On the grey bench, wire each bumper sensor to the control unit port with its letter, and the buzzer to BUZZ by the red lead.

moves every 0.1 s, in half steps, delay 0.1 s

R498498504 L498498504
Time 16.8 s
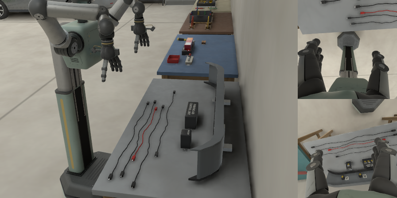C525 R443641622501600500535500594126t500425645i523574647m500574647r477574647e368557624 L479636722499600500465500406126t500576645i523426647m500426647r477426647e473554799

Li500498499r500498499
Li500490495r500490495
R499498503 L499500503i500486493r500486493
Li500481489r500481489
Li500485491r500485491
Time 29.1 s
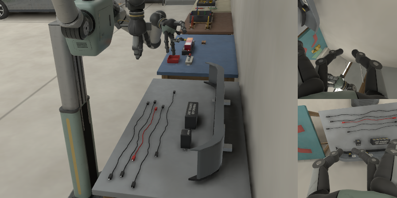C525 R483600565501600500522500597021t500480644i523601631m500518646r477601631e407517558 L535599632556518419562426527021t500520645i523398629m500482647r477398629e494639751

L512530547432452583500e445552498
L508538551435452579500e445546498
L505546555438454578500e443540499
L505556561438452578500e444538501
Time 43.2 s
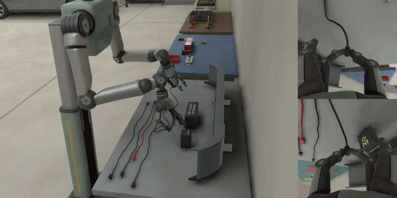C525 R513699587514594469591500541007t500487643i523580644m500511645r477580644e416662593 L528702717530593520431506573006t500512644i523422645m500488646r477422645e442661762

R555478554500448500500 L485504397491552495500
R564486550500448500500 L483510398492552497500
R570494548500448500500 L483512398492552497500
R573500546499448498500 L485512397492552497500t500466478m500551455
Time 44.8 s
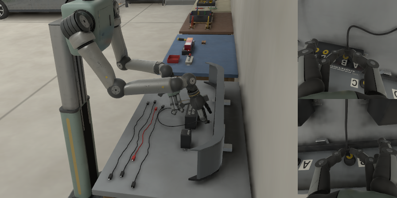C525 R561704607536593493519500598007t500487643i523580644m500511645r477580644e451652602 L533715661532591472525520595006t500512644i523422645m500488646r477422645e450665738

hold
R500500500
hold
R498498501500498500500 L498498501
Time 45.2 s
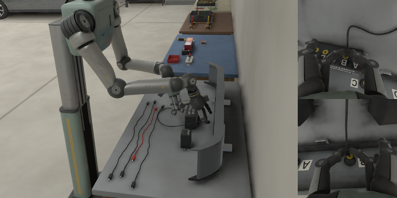C525 R561704607536593493519500598007t500487643i523580644m500511645r477580644e452652602 L533715661532591472525520595006t500512644i523422645m500488646r477422645e450665738

hold
R499498503500500500500
hold
Lt500467478i500488493m500551454r500488493
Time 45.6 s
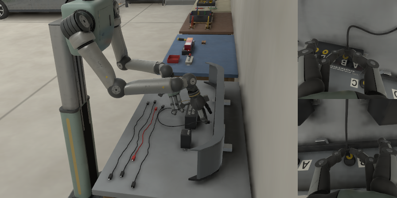C525 R561704607536593494518500598007t500487643i523580644m500511645r477580644e452652602 L533715661532591472525520595006t500512644i523422645m500488646r477422645e450665738

Li500478486r500478486
Li500478485r500478485
Li500485489r500485489
hold
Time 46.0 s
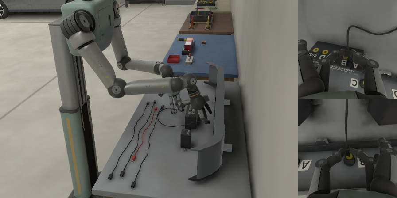C525 R561704607536593494519500598007t500487643i523580644m500511645r477580644e452652602 L533715661532591472525520595006t500512644i523399630m500488646r477399630e450665738

hold
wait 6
L496498502
hold
hold
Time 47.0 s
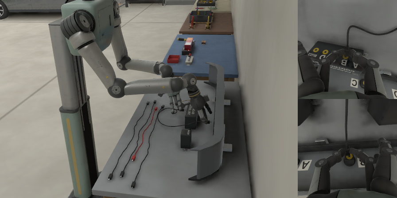C525 R561704607536593494519500598007t500487643i523580644m500511645r477580644e452652602 L533715661532591472525520595006t500512644i523396628m500488646r477396628e450665738

hold
R502500504 L500502496
R505502506 L505504491
R507502506t500533479i500499500m500451457r500499500 L505502491
R505500502 L504500494
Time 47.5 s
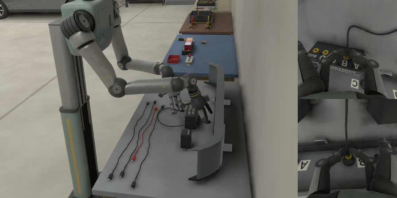C525 R563705608536593494519500598007t500487643i523580644m500511645r477580644e453651602 L534716660532591472525520595006t500512644i523396628m500488646r477396628e451665737

R506498499i500498500r500498500 L507500497
R508498499 L510498498
R510496498 L513498499
R514496498 L516498497
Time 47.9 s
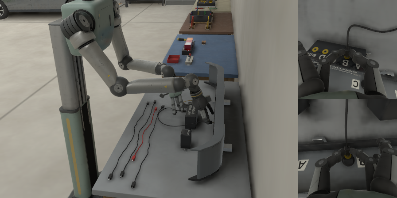C525 R564705607536593493518500598007t500487643i523578645m500511645r477578645e455650602 L536716659532591472525520595006t500512644i523396628m500488646r477396628e453664736

R518498496 L520498496498500501500
R522498495499500498500 L524498496
R524498494 L528498494
R525498493 L526500495
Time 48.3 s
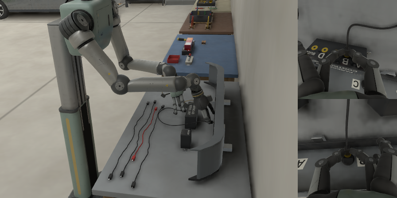C525 R566705607535593493518500598007t500487643i523578645m500511645r477578645e457648602 L538715659531591472525521595006t500512644i523396628m500488646r477396628e454664734

Rt500534478i500500501m500451459
hold
hold
R504498498t500519491i500499500m500471484 L508500499t500482491m500532482
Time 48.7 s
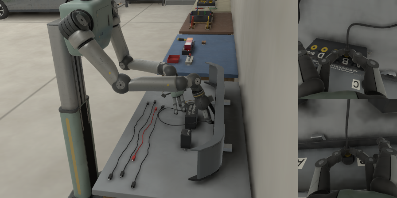C525 R566705607535593493518500598007t500487643i523578645m500511645r477578645e459647602 L538716659530591472525521595006t500512643i523396628m500488646r477396628e455664733

R494498501t500499500i500500499m500499500 L496498500t500499500m500501500
R492496501m500499500 L494498501t500501500m500500501
R493492503m500500499 L494496501m500500499
R488476503t500500499m500500499 L492484501t500500499m500501499
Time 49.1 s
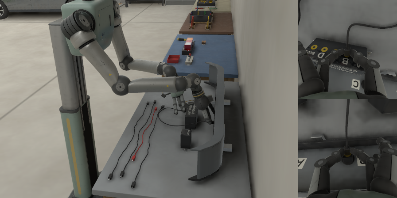C525 R566705607536593493518500598011t500485644i523578645m500514646r477578645e457649602 L538715659531591472525521595011t500514644i523396628m500486647r477396628e454664734

R479456503t500499500i500502499r500502499 L488470503t500500499m500500499
R455446492500508500500t500497500i500505498m500503500r500505498 L478456505502496499500t500503499m500497499
R430452481501516502500t500496501i500514493m500504501r500514493 L470450511502490499500t500504500m500496500
R415468466501522502500i500514492m500504501r500516491 L465454520504480500500t500504501
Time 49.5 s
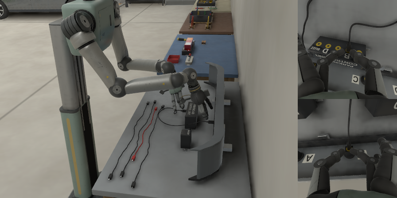C525 R560696606536593492522500597014t500484643i523581643m500515646r477581643e453652603 L535708659532591473523520595013t500516643i523396628m500485646r477396628e451665733

R409486457501528502500i500513491r500515490 L462464528505468502500t500503501i500501501r500501501
R408496451501530502500t500498501i500511492r500511492 L466474531505462502500m500499500
R410498446501532502500m500501500r500508494 L467482530505460502500t500502501
R417500441501532502500i500505496 L469486529507462501500
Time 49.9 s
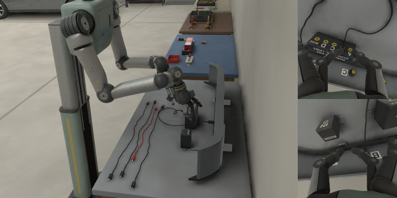C525 R537693594532593485545499589019t500481644i523599632m500518646r477601631e434661606 L527701667537592487495516599019t500519644i523397629m500482646r477397629e449665742

R421502435501534502500i500503497 L471486528505462502500
R425506426501534502500i500502498 L473490527505462502500
R432508421500534500500 L473494527504462505500
R435508417500536500500 L477498528501462508500
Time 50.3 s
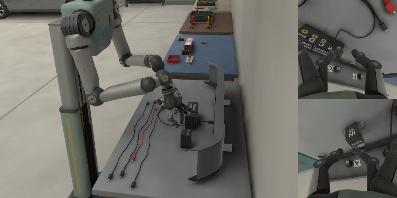C525 R523694581527594479564499577020t500481645i523602629m500518646r477602630e424664605 L522699673537593500470512595020t500520645i523397629m500482646r477397629e453663748

R437508418500536500500r500500499 L479502527499462513500
R437508418500536500500 L480506529498462514500
R437506418500536500500r500501499 L482510528496462515500
R437506418500536500500 L484512527495462513500
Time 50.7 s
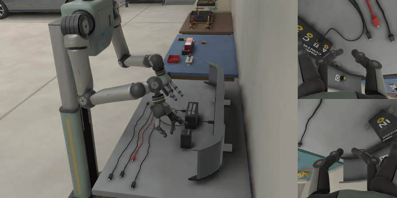C525 R507696560520594472584499554020t500481645i523602629m500518646r477599632e413664601 L517700679525596509440508579020t500520645i523397629m500482646r477397629e450664745

R437508418500534500500r500503498 L484510527494464511500
R437508417498536501500r500504497 L484510529492462512500
R437508417498536501500r500502498 L483510530490462513500
R438506416500536500500 L483512530490462511500
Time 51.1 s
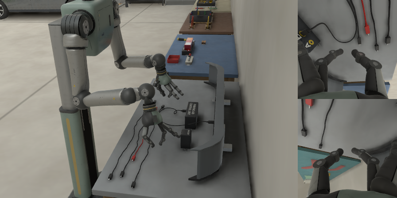C525 R493699542511594467596499529020t500481645i523602629m500518646r477602630e408664597 L513703685512599509419504558020t500520645i523397629m500482646r477397629e444665743

R437508418500536500500r500501499 L484514527491462510500
R437514418500536500500 L485518526500462504500
R442524419500538500500 L489522525507464501500
R451536430500538500500 L495526522508472499500
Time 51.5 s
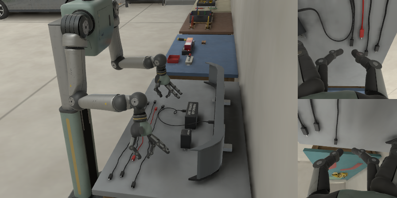C525 R481702526503594467600499505020t500481645i523602629m500518646r477601630e406663594 L510706690506599510407502536020t500520645i523397629m500482646r477397629e441666743

R461546441500536500500 L498528516505480498500
R469542455500528500500 L500526509508486499500
R480530470498520501500 L501518506508490499500
R490514487 L501510506505494498500
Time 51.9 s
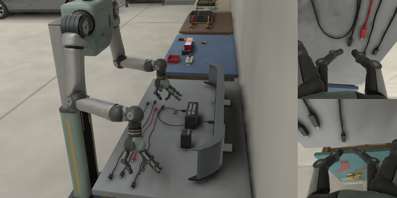C525 R473711514494594467598499481020t500481645i523602629m500518646r477601630e405661587 L510712693505598517403501522020t500520645i523397629m500482646r477397629e444665747

R496502500
R497498503499500498500
hold
L498498501
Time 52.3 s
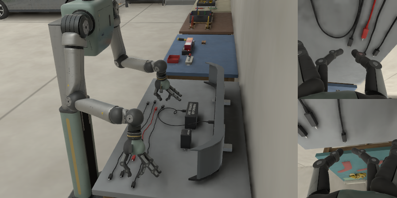C525 R472712512494594467598499478020t500481645i523602629m500518646r477601630e404660586 L510713693505598519402501521020t500520645i523397629m500482646r477397629e445664748

R499498503
hold
R498496505
hold
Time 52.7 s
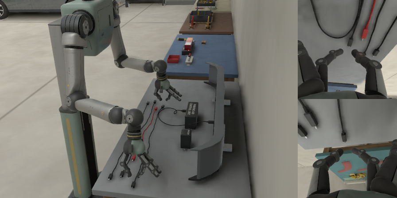C525 R472712513494594467598499478020t500481645i523602629m500518646r477601630e404660586 L510713693505598519402501521020t500520645i523397629m500482646r477397629e445665748

hold
R499496503
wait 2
R496512506 L496508500506506499500
R494524511501500502500 L491516500513512499500
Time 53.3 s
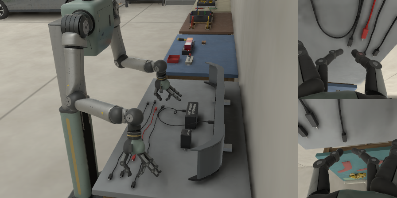C525 R472712513494594467598499478020t500481645i523602629m500518646r477601630e404660586 L510713693505598519402501521020t500520645i523397629m500482646r477397629e445665748

R495534513 L490524498514518498500
R496536511498498501500 L489528496516520497500
R495534509 L490532498514516496500
R496528506 L493534499507508497500
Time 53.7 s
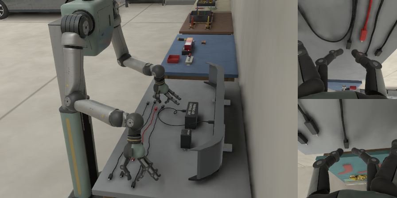C525 R471719515493594467598500479020t500481645i523602629m500518646r477601630e402660586 L508718693510595528405500533020t500520645i523397629m500482646r477397629e451663750

R497520503 L495528502502504499500
R498512501 L496518502500502500500
R498504501
R499500503 L500502500
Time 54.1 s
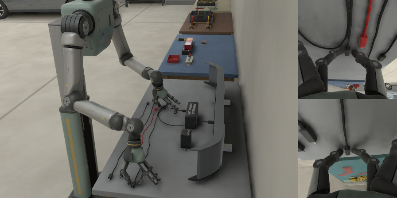C525 R471725515493594466598500479020t500481645i523602629m500518646r477601630e402660586 L507724693512594532407500537020t500520645i523397629m500482646r477397629e453662751

hold
Rt500499500
Rt500500501m500499500r500501499 Lt500499500m500501500
R499498503t500504500m500496500 L499498503t500495500m500504500
R499494503 L499494503
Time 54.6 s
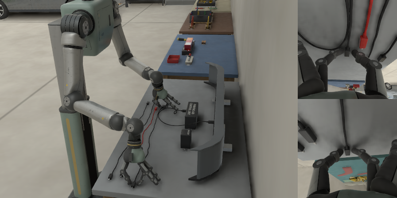C525 R471725515493594466598500479019t500481645i523602629m500518646r477601631e402660586 L508724692512594532407500537020t500520645i523397629m500483646r477397629e453663751

Rt500505500m500496500 Lt500495500m500504500
Rt500504500m500496500 Lt500495500m500504500
Rt500504500m500495500 Lt500498500m500504500
Rt500506498i500500501m500489496 Lt500487494i500502501m500520490r500502501
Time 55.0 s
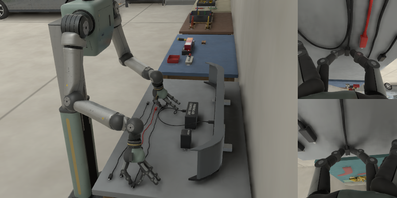C525 R471724515493594466598500479012t500485645i523602629m500514647r477601631e402660586 L508724692512594532407500537012t500515645i523397629m500486647r477397629e453663751

Rt500521489i500497503m500468481r500499501 Lt500473485i500504504m500539474r500504504
Rt500533479i500494505m500454463r500496503 Lt500464475i500506505m500549458r500506505
R498494501t500535475i500494505m500452458r500493505 L498496501i500506505m500548459r500506505
R498488501t500535476i500494505m500451458r500493505 L498488501t500465476i500506505m500549459r500506505
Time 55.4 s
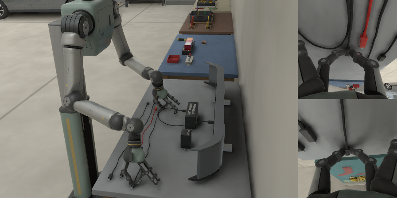C525 R471724515493594466598500479007t500487644i523598633m500512646r477598634e402660586 L508724692512594532407500537007t500512644i523402633m500488645r477402633e453662751

R499474503i500494505r500493505 L499474503495500502500t500466477i500506505r500506505
R497460503t500534478i500493505r500493504 L500462504491500504500i500507505r500507505
R497452503i500493505r500493504 L497454503485500505500
R497452503r500493504 L498452505483500506500
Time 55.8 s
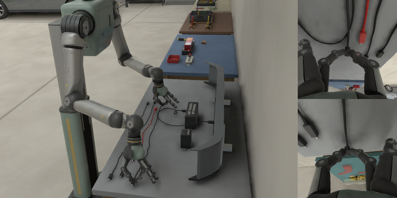C525 R471718515493594466598500479007t500488643i523591639m500512646r477588640e401660587 L508718692510596527407500537006t500512643i523410639m500488645r477410639e448664751

R499462503i500496502r500493504 L498464505487500506500i500503502m500549458r500503502
R501474502i500499501r500493504 L500476504493500503500
Ri500499501r500494503 L499490503496500502500
R500494500i500498501
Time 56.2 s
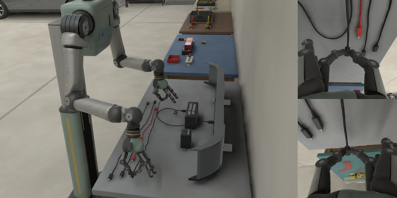C525 R471711515493594466598500479007t500488643i523588641m500512646r477581644e402661587 L508711693507598518407500537006t500512643i523413641m500488645r477413641e443665749

Ri500500499
R497496503500500500500 L499498503
hold
hold
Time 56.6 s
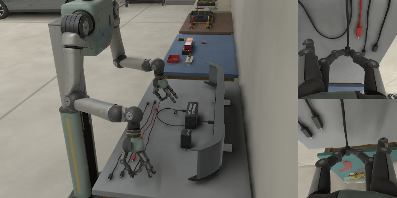C525 R471711515493594467598500479007t500488643i523583644m500512646r477578645e402661587 L508711692507598518407500537006t500512643i523413641m500488645r477413641e443665748

hold
L500500504
hold
hold
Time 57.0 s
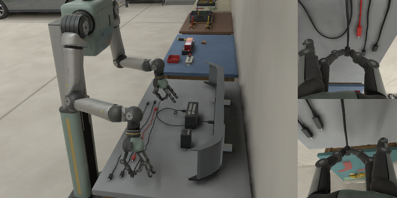C525 R471711515493594467598500479007t500488643i523583644m500512646r477578645e402661587 L508711693507598518407500537006t500512643i523413641m500488645r477413641e443665749

hold
hold
R515490515500488500500 L503492497501510497500
R535482528500476500500 L509484490504522494500
R552474543500464500500 L513476485508532492500
